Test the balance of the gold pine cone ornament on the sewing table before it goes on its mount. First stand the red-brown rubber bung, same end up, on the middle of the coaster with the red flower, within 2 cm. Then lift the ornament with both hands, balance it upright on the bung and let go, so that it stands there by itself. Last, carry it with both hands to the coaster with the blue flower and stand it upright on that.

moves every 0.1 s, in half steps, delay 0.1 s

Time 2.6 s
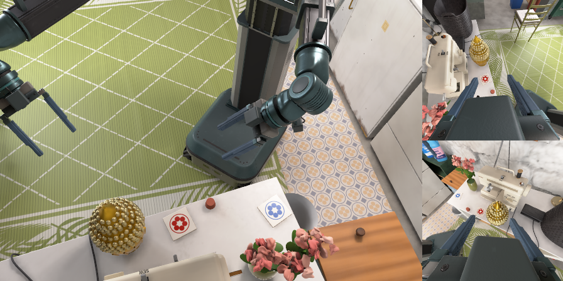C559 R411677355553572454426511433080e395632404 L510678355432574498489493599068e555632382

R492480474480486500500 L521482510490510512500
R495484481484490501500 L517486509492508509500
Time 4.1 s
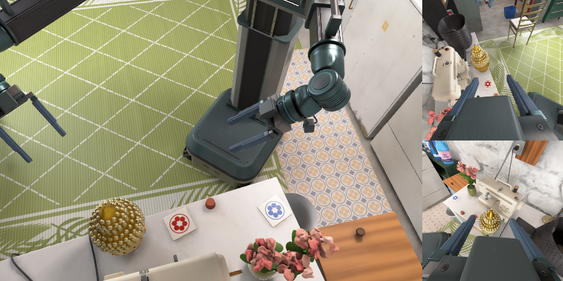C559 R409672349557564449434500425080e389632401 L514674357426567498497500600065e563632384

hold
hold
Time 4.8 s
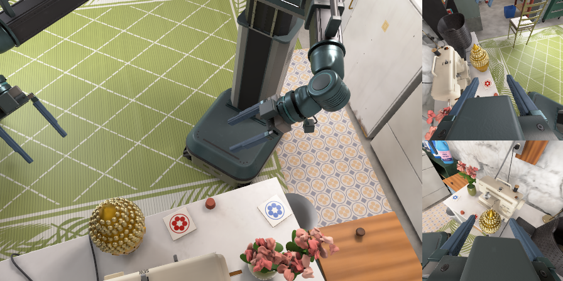C559 R409674349557564449434500425080e389633401 L514675357426567498497500600065e563633384

R502534502e500532500 L502534500e500532498
R502540502e500538500 L502542502e500538500
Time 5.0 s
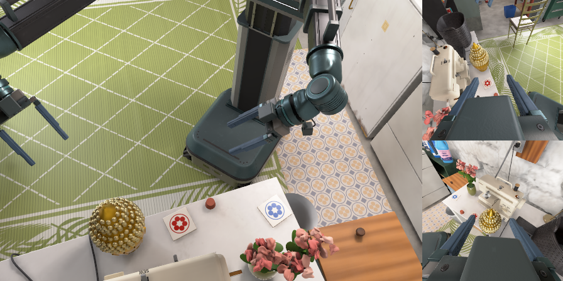C559 R409677349557564449434500425080e389636401 L514679357426567498497500600065e563636384

R500546502e500542500 L502548502e498542500
R500552502e502544498 L500554502e496544499
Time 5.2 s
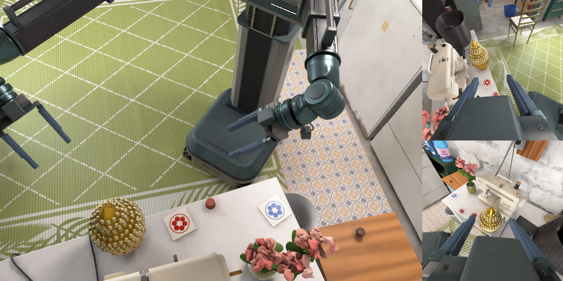C559 R409681349557564449434500425080e389640401 L514683357426567498497500600065e563640384

R502558502e505544497 L502558502e494544499
R502556502498500500500e505544497 L502556502e496544499
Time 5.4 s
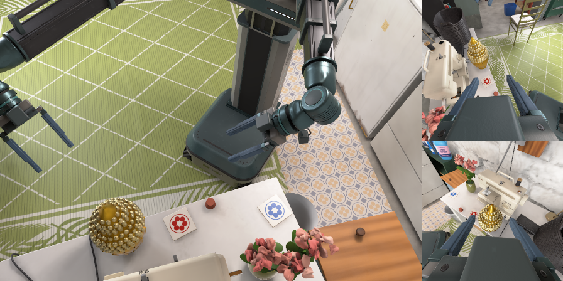C559 R409687349557565450434500425080e389645401 L514689357427568498497500600065e563645384

R502552502e502544498 L502554502e498544498
R500552502e500544498 L500554502e498544498
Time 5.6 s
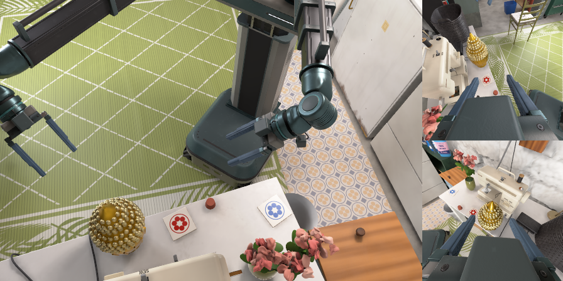C559 R409692349556566450434500425080e390650400 L514694357427569498497500600065e563650384

R500552500e500544498 L500552502e498544498
R502550500e500544498 L502552500e500544498
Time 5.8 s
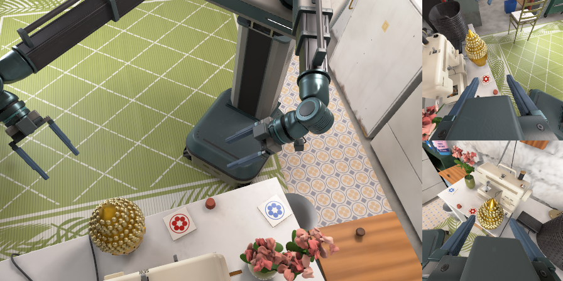C559 R409697349556566450434500425080e390655400 L514699357427569498497500600065e562655384

R502554502e502544498 L502554500e498544498
R502554502e502544498 L502554502e498544500
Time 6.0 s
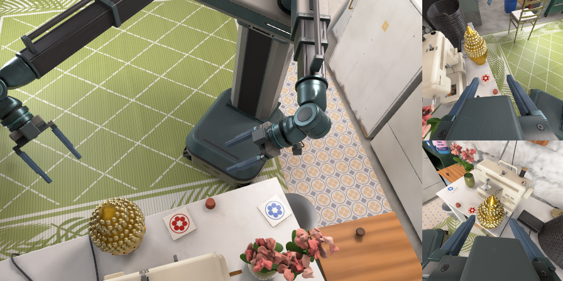C559 R409702349556566450434500425080e390660400 L514704357427569498497500600065e563660384

R502550502e500544500 L502550502e500544500
R502550502e500544500 L502550502e500544498
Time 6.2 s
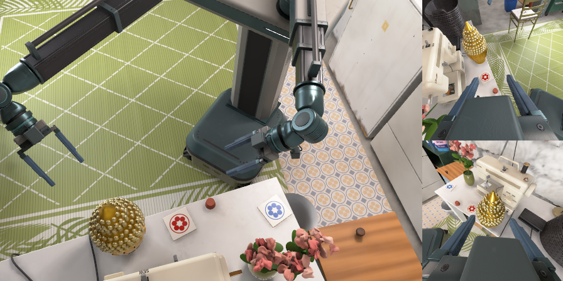C559 R409707349556566450434500425080e390665400 L514709357427569498497500600065e562665384

R502550502e500544498 L502552502e498544498
R500552502e500544498 L500554502e498544498
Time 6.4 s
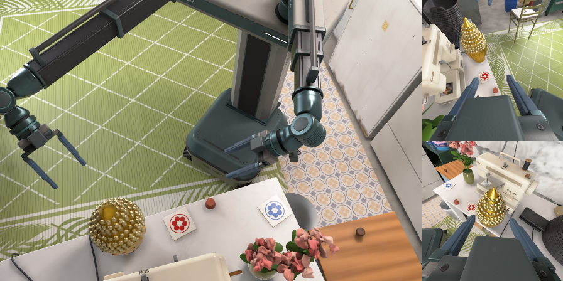C559 R409713349556566450434500425080e390673400 L514715357427568498497500600065e563673384

R500552502e500544498 L500554500e498544498
R500554502e500544498 L502554500e498544498
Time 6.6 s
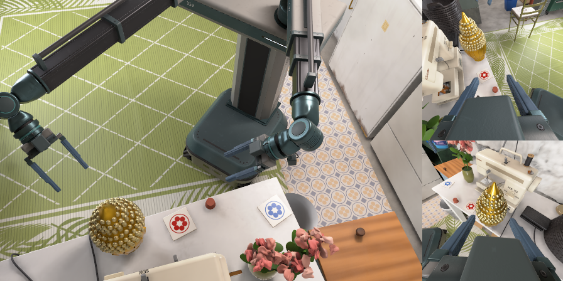C559 R409717349556566450434500425080e390675400 L514719357427569498497500600065e563675384

R502554500e500544498 L502554502e498544500
R502552500e500544498 L502554502e498544500
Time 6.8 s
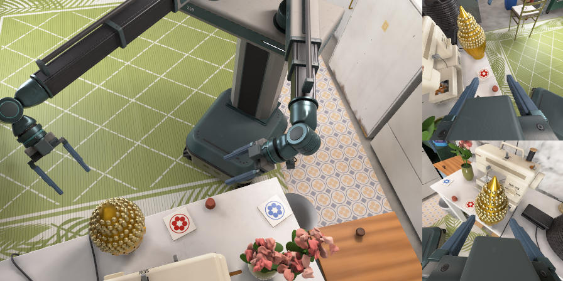C559 R409723349556566450434500425080e390683400 L514725357427569498497500600065e562683384

R502552502e500544498 L502554502e498544500
R502552502e500544500 L502552502e500544498
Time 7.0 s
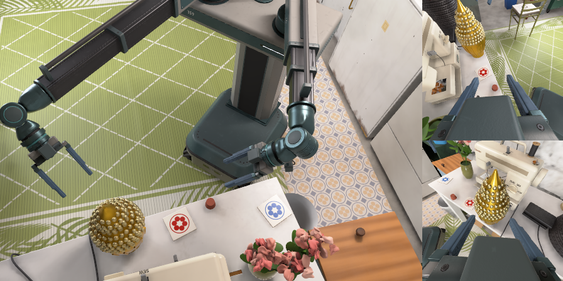C559 R409728349556566450434500425080e390688400 L514730357428569498497500600065e562688384

R502552502e500544500 L502552502e500544498
R500550502e498544500 L500550500e500544498
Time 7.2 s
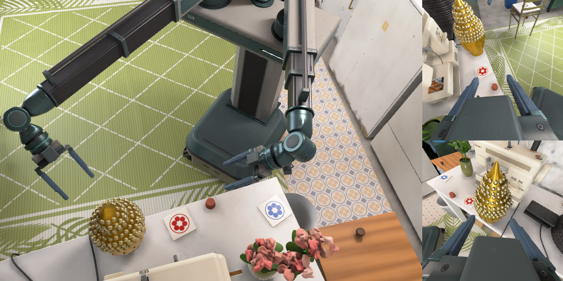C559 R409732349556566450434500425080e390690400 L514734358427569498497500600065e563690384

R500552502e498544498 L500552500e498544498
R500552500e500544498 L502554502e498544498
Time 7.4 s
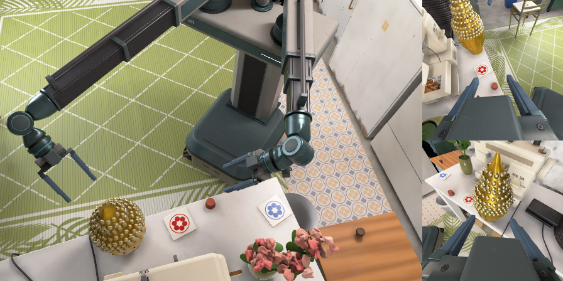C559 R409738349556566450434500425080e390698400 L514740357427569498497500600065e563698384

R502552500e500544498 L502552502e498544500
R502552502e500544498 L500554502e498544498
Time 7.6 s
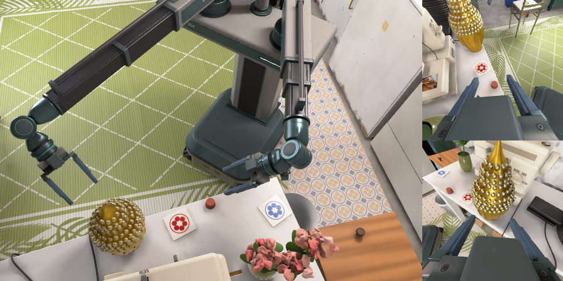C559 R409743349556566450434500425080e390703400 L514745357427569498497500600065e563703384

R502552502e500544498 L500554500e498544498
R500550502e500544500 L502550500e500544498
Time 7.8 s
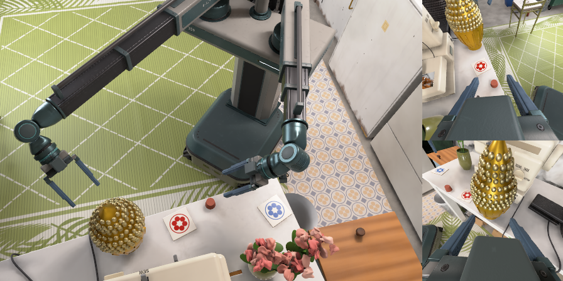C559 R409748349556566450434500425080e390708400 L514750357427569498497500600065e562708384

R500550500e500544498 L502550502e500544500
R502548502e500544500 L502550502e500544500
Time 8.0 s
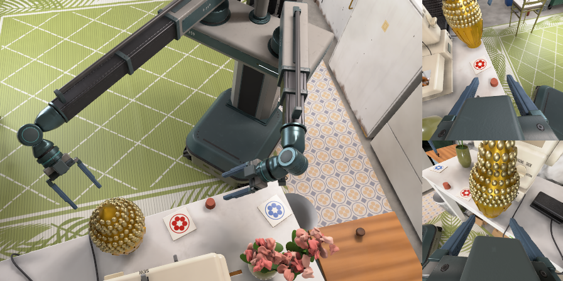C559 R409752349556565450434500425080e390710400 L514754357427568498497500600065e563710384

R502544502e498544502 L500546502e502544498
R500538502e496540501 L502538500e504540499
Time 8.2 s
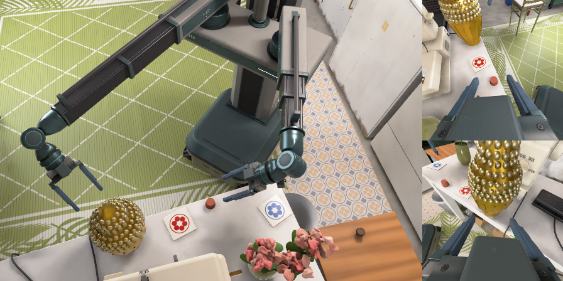C559 R409757349557565450434500425080e390715400 L514759357427568498497500600065e563715384

R500528500e498528500 L502528500e502528498
R502518500e500516500 L500518502e500516498
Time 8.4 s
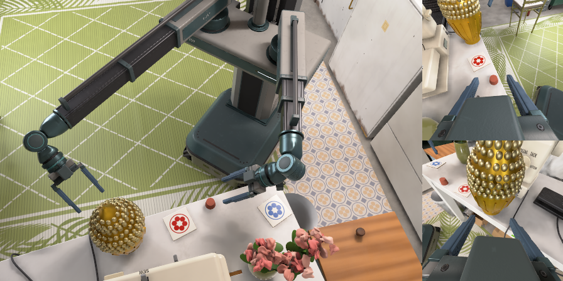C559 R409761349557564449434500425080e389721401 L514763357426567498497500600065e563721384

R502510502e500508500 L500510502e498508500
L502506502
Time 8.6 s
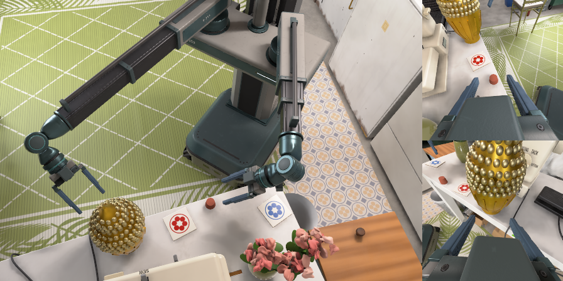C559 R409762349557564449434500425080e389722401 L514764357426567498497500600065e563722384

hold
hold
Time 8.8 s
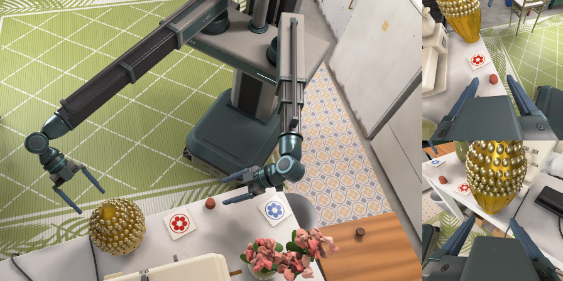C559 R409762349557564449434500425080e389722401 L514764358426567498497500600065e563722384

hold
R500506500 L500506500
R500516500e498514500 L500516500e500514498
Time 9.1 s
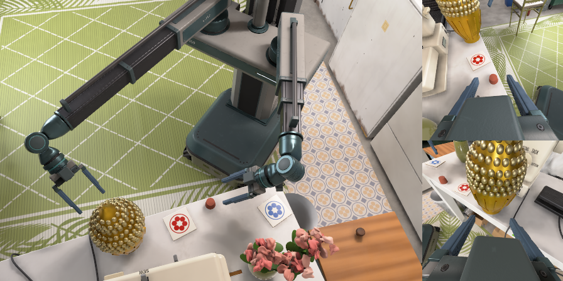C559 R409762349557564449434500425080e389722401 L514764357426567498497500600065e563722384

R502532502e500530500 L500534502e500530500
R502548502e502540498 L502548502e498540500
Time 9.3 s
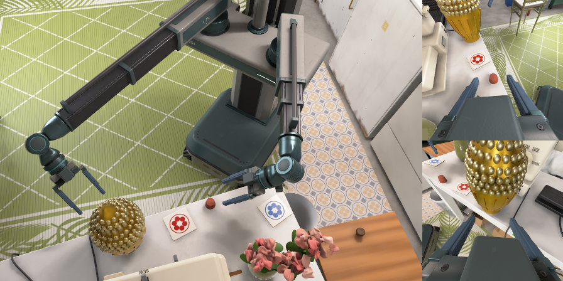C559 R409764349557564449434500425080e389723401 L514766357426567498497500600065e563723384

R500556502e503544496 L502556500e496544499
R500558500e503544494 L500558500e494544497
